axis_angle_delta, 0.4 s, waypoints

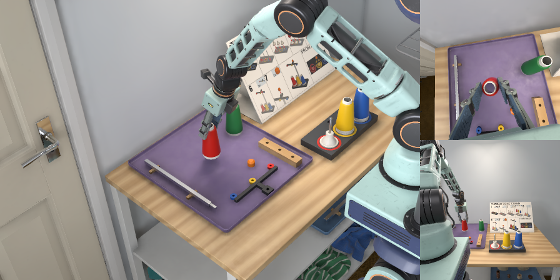R 640 74 139, 36 3 -93, 11 -99 1, 43. Base. Camera -394 1028 1287, 56 -52 -65, -72 -69 -7

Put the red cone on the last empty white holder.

position: -8.7 -10.3 6.3; rotation: 0.02 0.00 -1.00 13.5; gripper: 3.8
base: 0.0 0.0 0.0
